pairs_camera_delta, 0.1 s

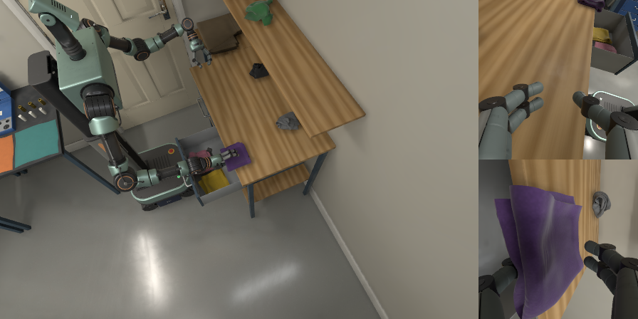R -35 -8 1483, 80 -16 58, 42 -54 -73, 74, tips 0 -49 145, 12 43 147, -12 43 146. L -212 -584 1682, 38 87 31, -83 47 -31, 39, tips 0 28 145, 12 -28 146, -12 -27 147. Base. Camera 2148, -6 -44 -90

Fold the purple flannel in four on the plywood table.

R: position x=-2 y=+0 z=-1 grip=-4 thumb thumb_x=+0 thumb_y=+0 thumb_z=+1 index index_x=+0 index_y=-5 index_z=+0 middle middle_x=+0 middle_y=-5 middle_z=+0 | L: position x=+0 y=+0 z=+0 thumb thumb_x=+0 thumb_y=+0 thumb_z=+0 index index_x=+0 index_y=-1 index_z=+0 middle middle_x=+0 middle_y=+0 middle_z=+0 | base forward=+0 left=+0 turn_left=+0.0
